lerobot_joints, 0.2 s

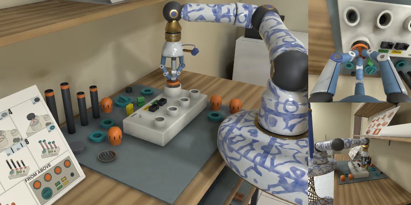R joints 67 79 95 100 -78 93 -31, 510 -136 959, 0 0 -100, 43 90 0, 9, tips 0 -11 146, 12 7 146, -11 6 146. Torso joints 556. Base. Camera -78 880 1433, 50 -74 -45, -84 -55 -2
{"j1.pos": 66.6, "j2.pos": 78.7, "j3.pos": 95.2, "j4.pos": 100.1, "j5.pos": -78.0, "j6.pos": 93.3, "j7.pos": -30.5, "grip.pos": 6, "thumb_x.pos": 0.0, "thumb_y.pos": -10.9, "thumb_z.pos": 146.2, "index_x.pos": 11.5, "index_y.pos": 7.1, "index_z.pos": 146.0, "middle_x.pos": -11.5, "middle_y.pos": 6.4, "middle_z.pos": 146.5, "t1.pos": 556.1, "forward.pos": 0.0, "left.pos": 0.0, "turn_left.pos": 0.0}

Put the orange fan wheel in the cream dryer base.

{"j1.pos": 67.0, "j2.pos": 78.7, "j3.pos": 95.3, "j4.pos": 100.7, "j5.pos": -78.3, "j6.pos": 92.8, "j7.pos": -30.2, "grip.pos": 0, "thumb_x.pos": 0.0, "thumb_y.pos": -4.7, "thumb_z.pos": 143.2, "index_x.pos": 6.2, "index_y.pos": 3.9, "index_z.pos": 143.5, "middle_x.pos": -3.3, "middle_y.pos": 0.6, "middle_z.pos": 141.6, "t1.pos": 556.1, "forward.pos": 0.1, "left.pos": 0.0, "turn_left.pos": 0.0}
